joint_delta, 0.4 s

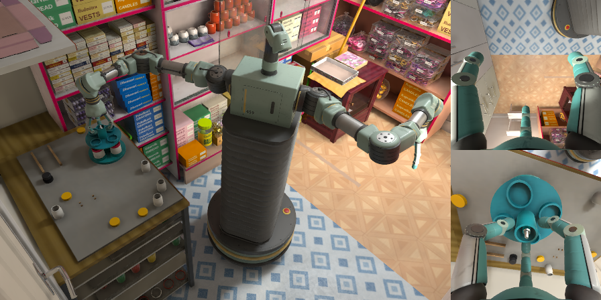R joints 66 93 -64 77 128 -113 -24, 312 -689 168, 1 0 -100, 72 70 1, 47, tips 0 -31 146, 28 16 146, -27 16 146. L joints 101 41 71 115 37 119 71, 49 606 245, 0 0 -100, 0 -100 0, 142, tips 0 82 147, 71 -41 147, -71 -41 147. Torso joints 358. Base. Camera 1296 254 1270, -67 -23 -70, -35 94 3

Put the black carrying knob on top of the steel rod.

R527490559488544375567503t500497500i501501500m499501500 B500500500
